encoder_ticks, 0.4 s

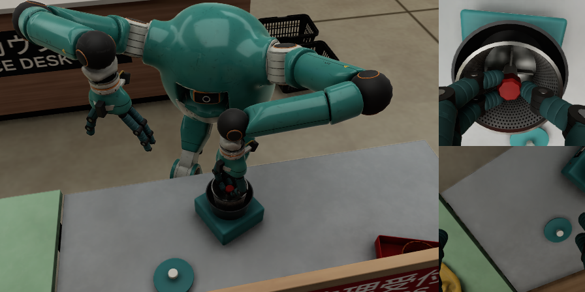R joints 154 59 -88 89 123 -100 -25, 493 -92 1030, 0 0 -100, 0 100 0, 126, tips 0 -75 146, 12 74 147, -12 74 147. L joints 142 75 -100 122 -72 77 125, 441 162 849, 1 -1 -100, 60 80 0, 14, tips 0 16 145, 12 -16 146, -12 -15 146. Torso joints 310. Base. Camera 1041 297 1696, -65 -18 -74, -26 96 0
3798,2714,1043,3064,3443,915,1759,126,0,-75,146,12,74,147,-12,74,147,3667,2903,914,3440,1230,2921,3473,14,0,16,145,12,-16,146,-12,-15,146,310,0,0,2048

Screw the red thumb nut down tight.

3797,2714,1043,3065,3443,916,1759,126,0,-75,146,12,74,147,-12,74,147,3640,2900,943,3439,1219,2932,3098,0,0,-6,135,12,0,139,-12,1,140,311,0,0,2048
